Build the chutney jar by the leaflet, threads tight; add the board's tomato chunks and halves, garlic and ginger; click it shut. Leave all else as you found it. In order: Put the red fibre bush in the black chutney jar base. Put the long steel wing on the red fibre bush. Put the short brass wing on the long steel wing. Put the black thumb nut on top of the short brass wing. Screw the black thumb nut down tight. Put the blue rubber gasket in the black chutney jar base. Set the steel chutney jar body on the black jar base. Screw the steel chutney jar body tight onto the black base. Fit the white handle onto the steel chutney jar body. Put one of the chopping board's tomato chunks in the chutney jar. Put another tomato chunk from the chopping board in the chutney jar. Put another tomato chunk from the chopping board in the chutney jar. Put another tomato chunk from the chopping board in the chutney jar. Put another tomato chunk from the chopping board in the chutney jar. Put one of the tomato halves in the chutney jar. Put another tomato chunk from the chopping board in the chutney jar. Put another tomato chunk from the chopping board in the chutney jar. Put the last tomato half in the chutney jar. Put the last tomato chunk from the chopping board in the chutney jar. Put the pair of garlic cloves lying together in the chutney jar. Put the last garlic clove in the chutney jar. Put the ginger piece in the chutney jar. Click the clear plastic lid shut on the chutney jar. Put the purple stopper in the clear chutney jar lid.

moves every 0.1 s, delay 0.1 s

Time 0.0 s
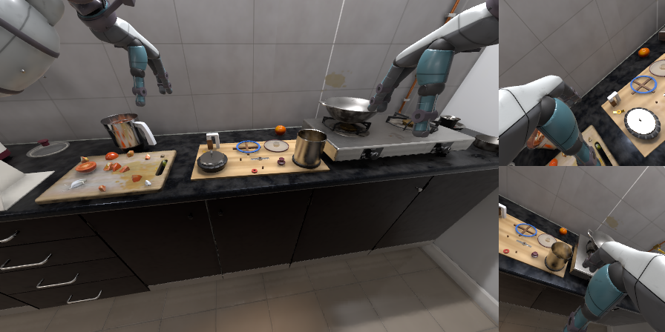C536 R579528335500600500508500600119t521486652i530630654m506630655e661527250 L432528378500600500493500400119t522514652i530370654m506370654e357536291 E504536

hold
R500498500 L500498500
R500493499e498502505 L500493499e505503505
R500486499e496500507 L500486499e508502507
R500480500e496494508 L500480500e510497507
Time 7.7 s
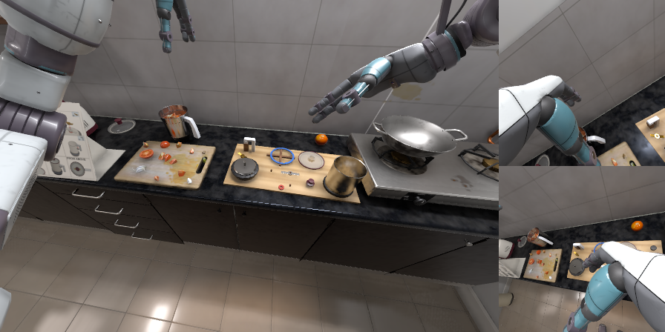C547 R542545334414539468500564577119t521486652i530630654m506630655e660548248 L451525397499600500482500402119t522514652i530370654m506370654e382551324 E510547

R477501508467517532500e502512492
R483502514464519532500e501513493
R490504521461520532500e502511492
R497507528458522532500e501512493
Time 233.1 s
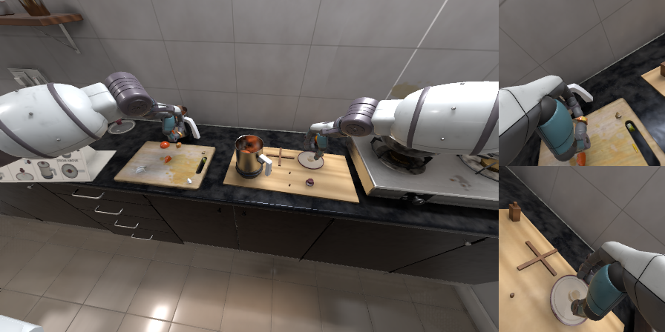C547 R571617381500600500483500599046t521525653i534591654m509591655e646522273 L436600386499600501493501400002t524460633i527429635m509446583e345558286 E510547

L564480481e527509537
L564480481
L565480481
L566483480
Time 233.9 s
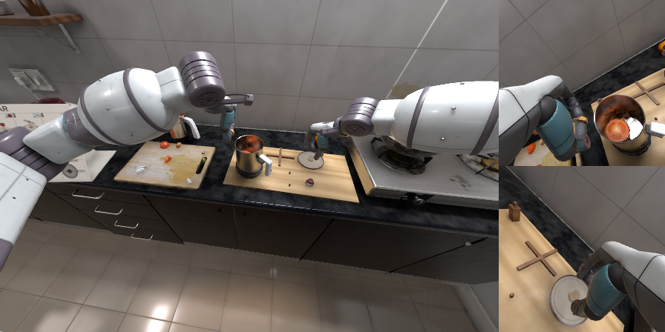C547 R571617381500600500483500599046t521525653i534591654m509591655e646523273 L490588369499600501493501400002t524460633i527429635m509446583e379566319 E510547

L533518490
L513526496
L501519500
L498508500
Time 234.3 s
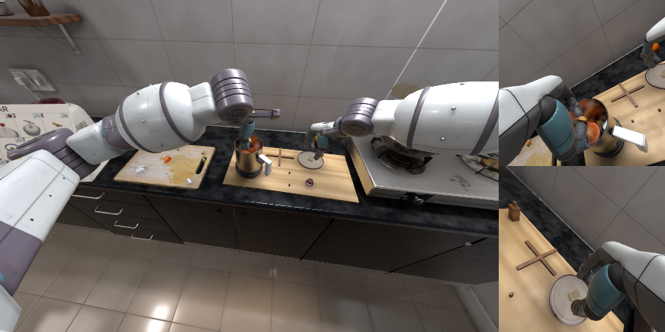C547 R571617381500600500483500599046t521525653i534591654m509591655e646523273 L498596366499600501493501400002t524460633i527429635m509446583e387571322 E510547

L499501500500500499500
hold
Lt500498500
Lt500499500i500501500
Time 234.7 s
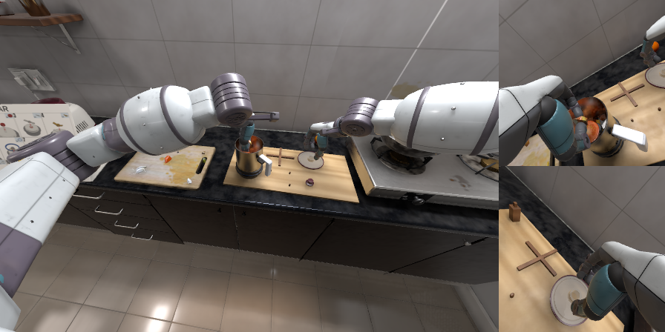C547 R571617381500600500483500599046t521525653i534591654m509591655e646523273 L498597366500600501493501400002t524460633i527429635m509446583e386571322 E510547

L499501500t500501500i500499500
hold
L499500500t500501500i500499500
L492490501500502500500t500501500i500499500
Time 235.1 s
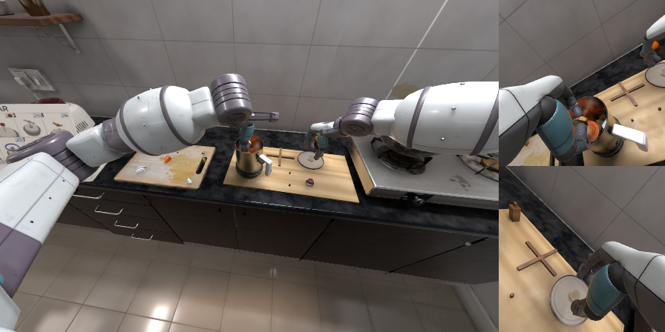C547 R571617381500600500483500599046t521525653i534591654m509591655e646523273 L498597366500600500493500400004t524461633i527428635m509446583e386571322 E510547

L482482503500505500500t500504500i499496500
L465485506500518500500t500507500i499491500m500500503e461497473
L451495508499532500500t500509500i498488500m500500506e442497455
L440503509499537500500t500510500i499488500m500500507
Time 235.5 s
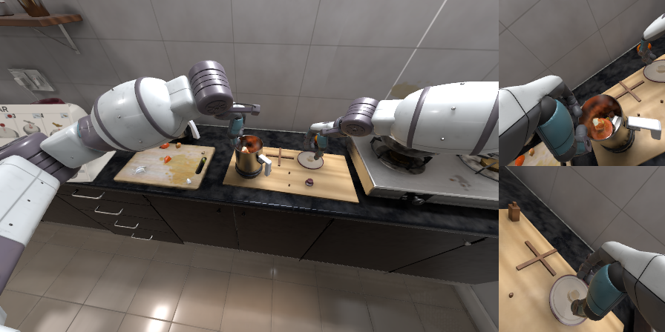C547 R571617381500600500483500599046t521525653i534591654m509591655e646523273 L482592369498600500461499408017t524469633i526418636m509446587e371569312 E510547

L436506511500535499500t500510502i499489499m500500506
L435511511500532499500t499509505i499491501m500500504
L436513511500530499500t500505503m500500503
L437515511500529499500t500501500
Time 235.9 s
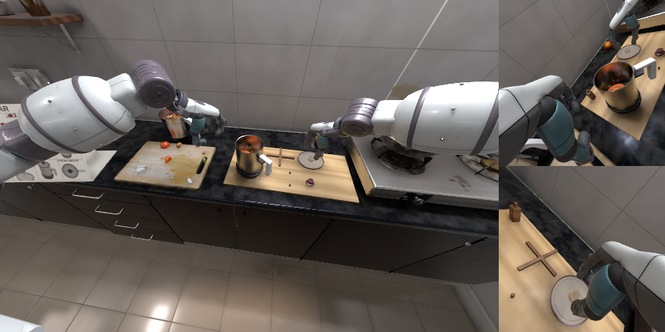C547 R571617381500600500483500599046t521525653i534591654m509591655e646523273 L456596373499600501424500435031t524478637i524407636m509446592e349562291 E510547

L438515511499528499500
L437516511499528500500
L437516511499528500500e492496488
L437517511499528500500e497500495
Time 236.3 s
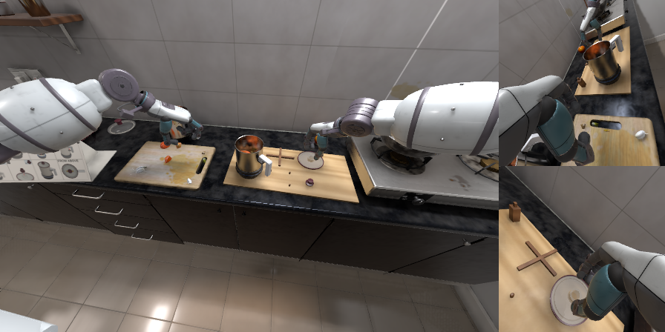C547 R571617381500600500483500599046t521525653i534591654m509591655e646523273 L430602378500600501404500471030t524477635i524407636m509446593e343559281 E510547

L438517511499528501500e503503504
L450523508499522501500
L466530505499511501500
L481528502499504502500
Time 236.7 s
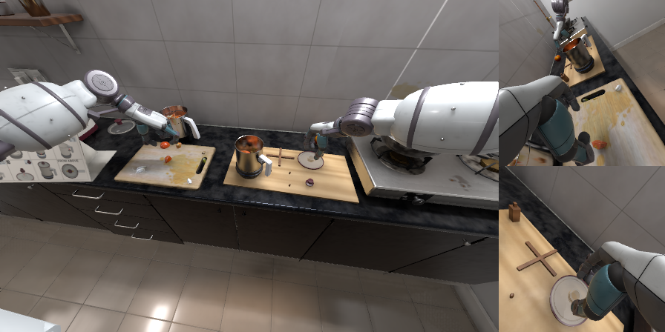C547 R571617381500600500483500599046t521525653i534591654m509591655e646523273 L412611381501600501400501496030t524477635i524407636m509446593e344561282 E510547

L491515501
L498505500
L500502500
hold
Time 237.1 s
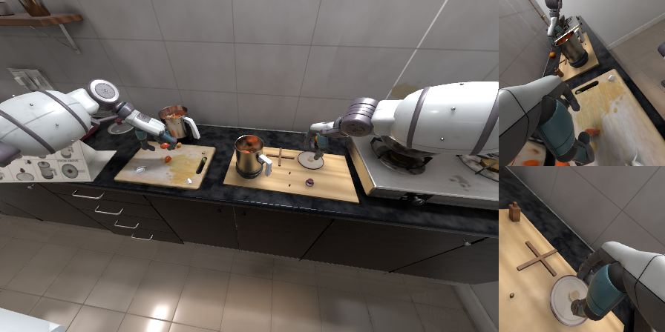C547 R571617381500600500483500599046t521525653i534591654m509591655e646523273 L410615381500600501400500497030t524477635i524407636m509446593e344563282 E510547

hold
L498507501
L496513501
L497518501
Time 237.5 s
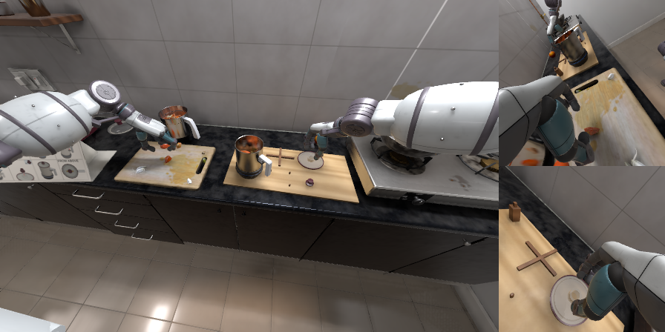C547 R571617381500600500483500599046t521525653i534591654m509591655e646523273 L409618382499600500400499497030t524477635i524407636m509446593e344563282 E510547

L499518501
L500519500
L500519499
L500519500
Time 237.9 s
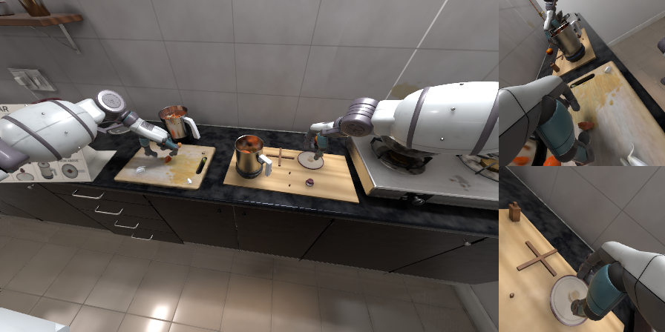C547 R571617381500600500483500599046t521525653i534591654m509591655e646523273 L409626382499600500400499497030t524477635i524407636m509446593e345566282 E510547

L500518500e501503501
L500515500
L499510500
hold
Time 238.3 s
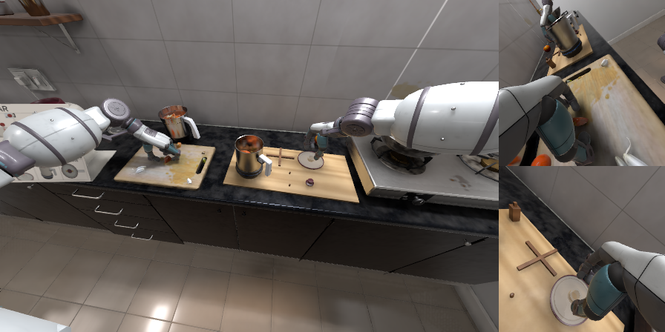C547 R571617381500600500483500599046t521525653i534591654m509591655e646523273 L409631382500600500400500497030t524477635i525407636m509446593e345567282 E510547

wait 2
Li500499501
Lt500498498i500501500
Lt500495498i500505499
hold
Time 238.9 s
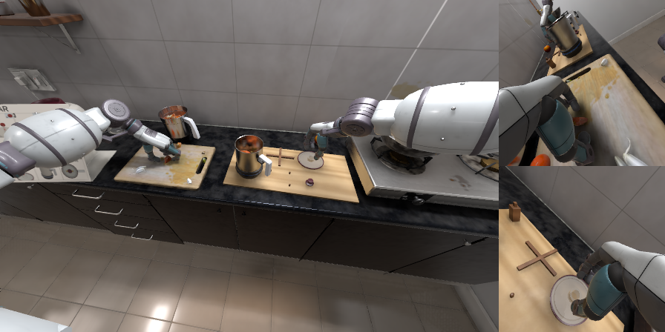C547 R571617381500600500483500599046t521525653i534591654m509591655e646523273 L409631382500600501400500497028t524475634i524408635m509446593e345567282 E510547

hold
Lt500497500i500505500
Lt500496500
Li500504501
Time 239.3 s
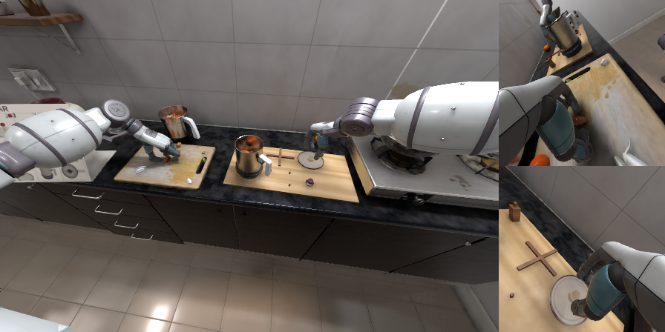C547 R571617381500600500483500599046t521525653i534591654m509591655e646523273 L409632382500600501400500497020t524470633i525415635m509446593e345567282 E510547

Lt500497500i500504501
Lt500498500i500504501
Lt500498500i500505500
Lt500497500i501505500
